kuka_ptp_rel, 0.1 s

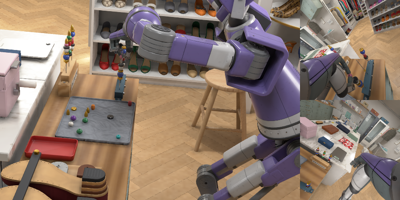R joints 150 58 -68 87 -96 103 -152, 517 -324 421, 0 0 -100, 100 0 0, 96, tips 15 -12 123, 21 106 124, 4 106 125, -13 107 122. L joints 135 24 -97 107 73 -56 48, 506 -75 159, 2 -2 -100, -72 69 -3, 3, tips 18 -34 106, 18 -58 108, 6 -45 64, -10 -42 58. Torso joints 346. Base. Camera 343 1640 879, 2 -89 -46, -99 -7 9

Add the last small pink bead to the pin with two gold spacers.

L: PTP_REL {A1 -0.14, A2 -0.04, A3 -0.06, A4 0.06, A5 -0.24, A6 0.04, A7 0.15}
L: GRIP(0.0)
